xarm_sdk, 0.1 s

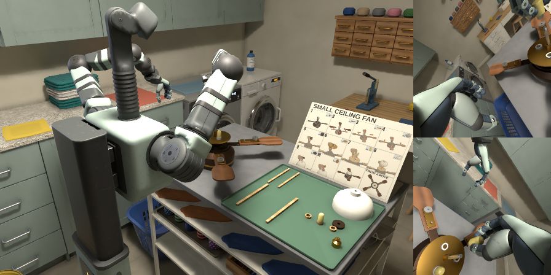R 511 120 300, 0 -1 -100, 31 95 -1, 11, tips 13 27 104, 20 50 105, 5 50 105, -8 36 47. L 425 333 282, 0 0 -100, -99 -17 0, 48, tips 13 -9 104, 17 -70 106, 4 -70 105, -10 -71 103. Base. Camera -389 -785 712, 63 65 -42, 71 -70 -1
right.set_servo_cartesian([511.3, 119.9, 300.0, -179.6, 0.4, 162.2])
right.set_gripper_position(116)
right.move_thumb(13.1, 26.6, 104.4)
right.move_index(19.8, 49.8, 105.4)
right.move_middle(5.2, 50.4, 105.0)
right.move_ring(-8.4, 36.4, 47.0)
left.set_servo_cartesian([425.2, 332.9, 281.9, -179.8, -0.2, -80.4])
left.set_gripper_position(506)
left.move_thumb(12.7, -9.1, 104.3)
left.move_index(17.3, -69.9, 105.6)
left.move_middle(3.5, -69.5, 105.2)
left.move_ring(-10.5, -70.6, 102.6)
base.move(0.0, 0.0, 0.0)

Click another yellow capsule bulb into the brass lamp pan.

right.set_servo_cartesian([507.5, 130.5, 248.3, -179.5, 0.3, 163.2])
right.set_gripper_position(0)
right.move_thumb(13.8, 38.7, 100.5)
right.move_index(18.4, 42.8, 102.8)
right.move_middle(5.1, 45.7, 103.1)
right.move_ring(-8.4, 35.9, 46.6)
left.set_servo_cartesian([425.9, 331.8, 281.9, -179.8, -0.1, -80.4])
left.set_gripper_position(508)
left.move_thumb(12.6, -8.8, 104.1)
left.move_index(17.9, -70.3, 104.8)
left.move_middle(3.3, -70.0, 105.7)
left.move_ring(-10.4, -70.7, 102.6)
